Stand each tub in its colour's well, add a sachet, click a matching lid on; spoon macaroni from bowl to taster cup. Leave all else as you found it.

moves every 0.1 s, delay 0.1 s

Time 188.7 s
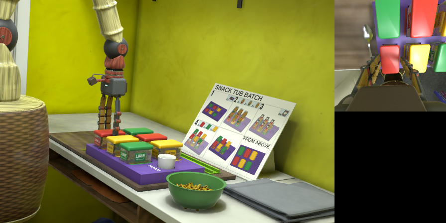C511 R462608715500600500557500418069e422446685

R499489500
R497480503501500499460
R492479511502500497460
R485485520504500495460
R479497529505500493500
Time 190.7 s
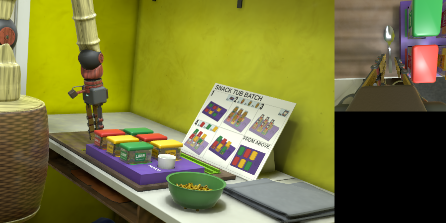C511 R450619733515598510557500418028e413454694

R499516500
R499513499500500500472
R499507498
R500503498
R500500498
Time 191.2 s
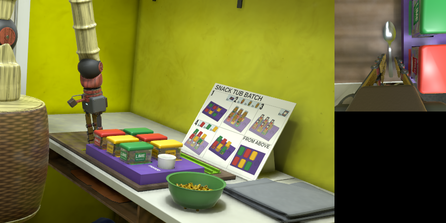C511 R450626734515598510557500418026e415461697

hold
hold
hold
hold
hold
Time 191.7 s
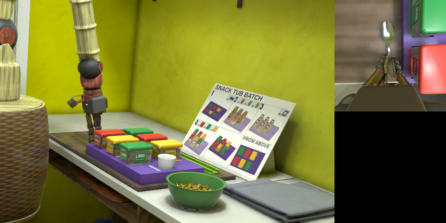C511 R450627734514598510557500418010e415461697

R500486499
R500473499
R500459499
R499454497
R501452495
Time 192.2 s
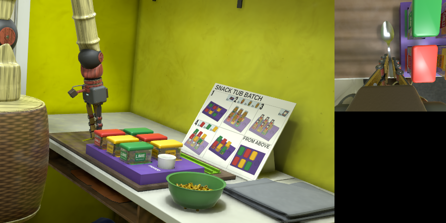C511 R450615734515598511557500418010e413454694

R504455490499499501500
R511466476497496502500
R517477461495493503500
R521487450494491503500
R523490447494491503500
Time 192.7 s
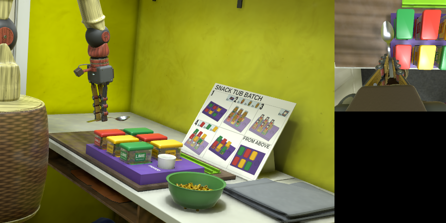C511 R455598722511599508563499422010e408439682

R523492446493491503500
R523492446493491503500
R523492447493490503500
R524492447493490503500
R525492448492491502500
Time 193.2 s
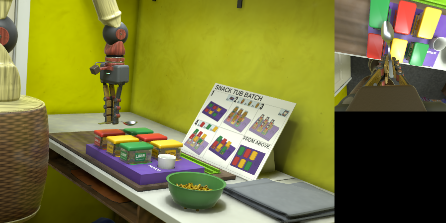C511 R466595696504600500575497434010e413437672

R525492448492491502500
R525492449493490502500
R525492449493490503500
R524492449493490503500
R525492450492491503500
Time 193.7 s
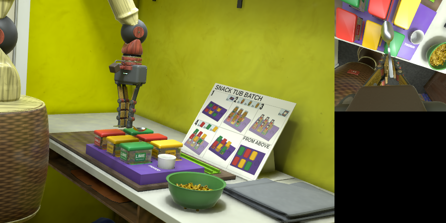C511 R479591671500600490585495448010e419437663

R525493451492491503500
R526492452493490503500
R525493452493490503500
R525493452493490502500
R525495453493490502500
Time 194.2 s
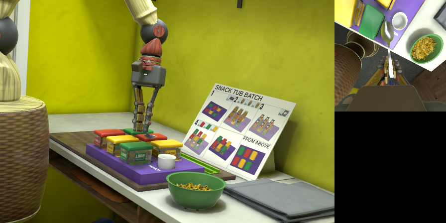C511 R492588646496598479593496463010e427439657

R524497455493491503500
R521500463494492502500
R516501472495494501500
R508500485497496500500
hold
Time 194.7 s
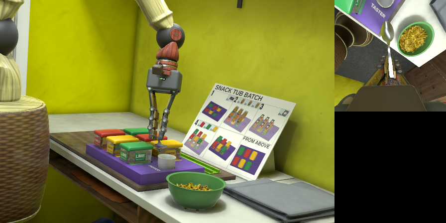C511 R503588628495595471597497476010e436443651

hold
hold
hold
hold
hold
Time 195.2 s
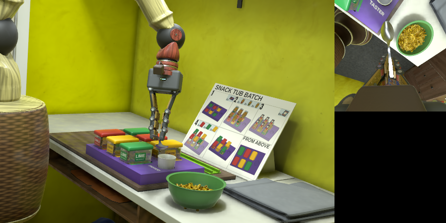C511 R503588627496595470597497477010e436443650

R499498501
hold
hold
hold
R506496492495500501500
R514493483489500502500
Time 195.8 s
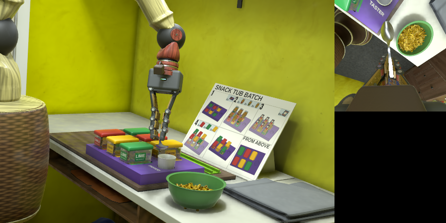C511 R503588628496595470597497477010e436443651

R522492475484500503500
R526491472481500503500
R527491471479500503500
R528491471479500503500
R528492472479500503500
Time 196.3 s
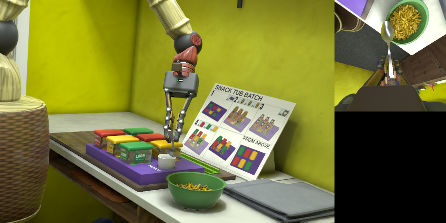C511 R514585616491584447597497478010e447451652

R528495473479500503500
R523503478481500502500
R518512484484499502500
R510520492489499501500
R503526498494499500500
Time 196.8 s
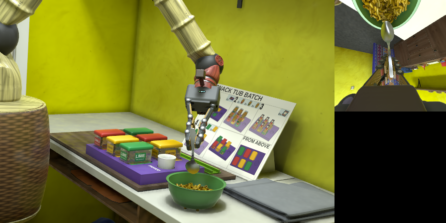C511 R527586603486563423597495478010e463467655

R499527501499499499500
R498525502502499499500
R499520502505500499500
R499517502508500498500
R499514503511500498500
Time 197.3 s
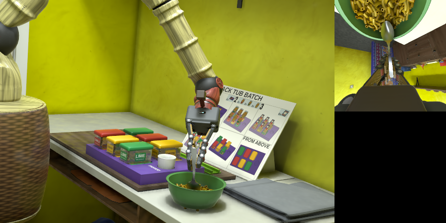C511 R528600603487561422598495479010e469477655

R499511503512500497500
R500509504513500497500
R499509504514500498500
R499508504513500498500
R499507504512500498500
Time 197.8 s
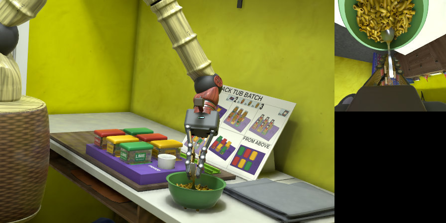C511 R528606605489576436597495478010e467474651

R500505504511500498500
R500505505511500498500
R499504505511500498500
R499503505511500498500
R499502504512500497500
